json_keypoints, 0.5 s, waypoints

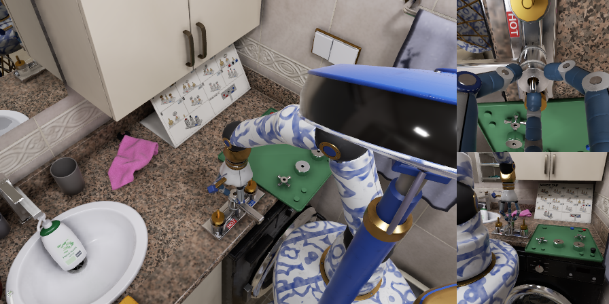R 352 232 102, 0 0 -100, 100 2 0, 28, tips 0 -22 146, 19 11 146, -19 12 146. Base. Camera -260 428 1071, 61 -17 -77, -26 -97 1
{"arm": {"points": [352.4, 232.0, 221.5, 328.3, 231.4, 101.5, 376.3, 232.2, 101.5], "thumb": [0.0, -21.6, 146.0], "index": [19.4, 10.7, 145.8], "middle": [-18.6, 12.3, 145.9]}, "base": [0.0, 0.0, 0.000]}

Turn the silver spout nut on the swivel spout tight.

{"arm": {"points": [352.4, 231.1, 221.9, 342.2, 244.4, 101.9, 361.8, 217.7, 101.9], "thumb": [0.0, 11.4, 125.0], "index": [-19.6, -10.3, 113.8], "middle": [19.4, -11.7, 112.9]}}
